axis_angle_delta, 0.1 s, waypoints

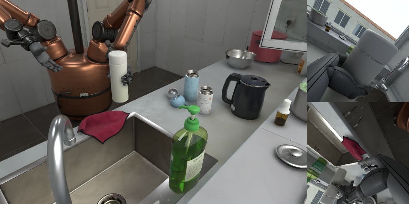R 461 32 265, 57 82 9, -15 21 -97, 81, tips 13 -10 103, 18 89 104, 3 90 105, -11 90 102. L 568 304 241, 93 -36 -11, -36 -93 1, 43, tips 12 -12 104, 17 -67 104, 3 -68 105, -10 -70 102. Camera 1316 421 575, -86 2 -50, 2 100 2

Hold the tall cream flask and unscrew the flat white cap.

right position: -2.3 -1.4 -0.5; rotation: 0.41 0.66 -0.63 27.7
left position: -2.1 -10.6 -1.8; rotation: 0.00 0.00 -1.00 12.9; gripper: 2.9; thumb: 0.4 -4.0 -1.3; index: -0.1 2.4 -0.6; middle: 0.0 1.4 -0.4; ring: 0.0 0.7 -0.1
